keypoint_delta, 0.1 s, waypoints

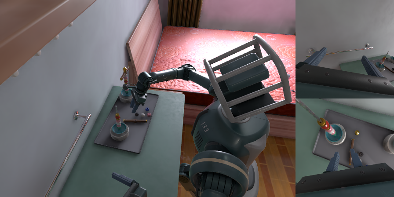R -87 835 829, -35 93 -9, -30 -2 95, 35. L -134 611 263, -86 14 49, 51 16 85, 110. Base. Camera 1769, 0 68 74, 100 0 0

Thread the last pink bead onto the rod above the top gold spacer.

R524521512485496504492495506 L500500500500500500500500500 B500500500
